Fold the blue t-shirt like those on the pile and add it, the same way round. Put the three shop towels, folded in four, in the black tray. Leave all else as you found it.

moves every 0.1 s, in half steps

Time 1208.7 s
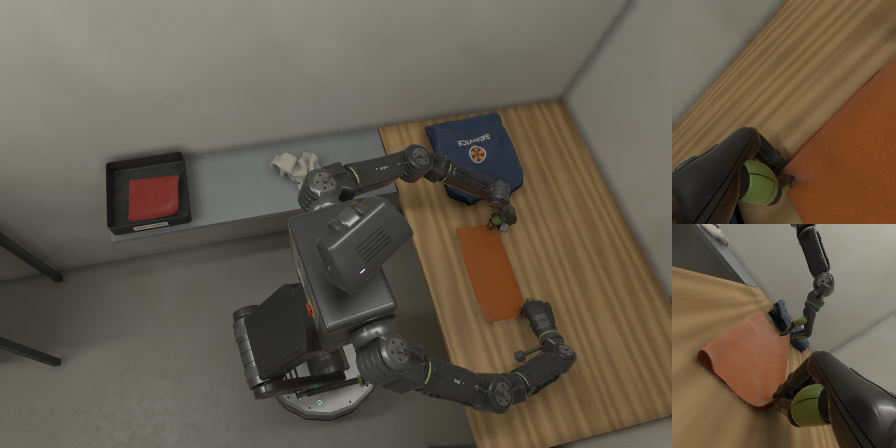C564 R667862352512589543475460588000t513544624i521550625m503547625r488547622l473549609e607800281 L653862422478597499403478496000t517458624i522450626m505453625r487453622l472451609e568784435

Rt505522489i499490496m502497497r499505501l499505501 Lt501478490i498510496m499503497r500495500l499495501
Rt503501497i500504499m500509499r499513501l498513501 Lt499499498i500497499m499490500r500490500l499490501
Rt502485501i500513501m501514500r500516500l498517500 Lt499513500i500491499m499482500r499479502l499484501
Rt501482502i499516500m501512500r501510499l500512499 Lt499516501i500485500m500484501r500485501l500489500
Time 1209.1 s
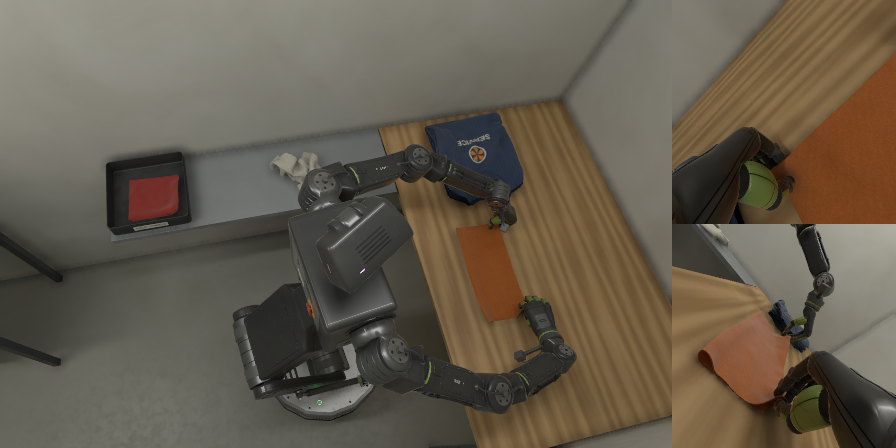C564 R667862352512589543475460588007t515536623i521559626m504559625r487561622l471563610e607800281 L652862422478597499403478496008t515464623i521443625m504440625r487437623l471438610e568784435

Rt501483502i499514499m501512500r500508499 Lt499515501i500487499m500488500r500492499l501494499
Rt500494500i500505499m500507500l502504500 Lt500506501i500494500m500495501l501495499
Rm500503501r500503500l501503500 Lt500501500m500498500
Rt500501500
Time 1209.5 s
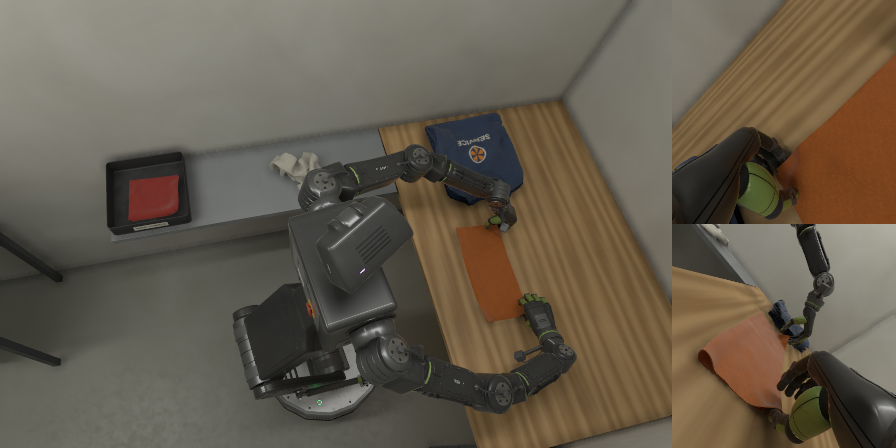C564 R667862352512589543475460588025t515527624i521567625m504567626r488567621l472569609e607800281 L653862422478597499403478496025t515473624i521433625m504433625r487434621l472431609e568784435

Rt500501500i500499500m500499500 Lt500499500
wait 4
R498496496 L500496502500500498500
R501496492 L506496503499500494500
R503494486498502500500 L510494503499500490500
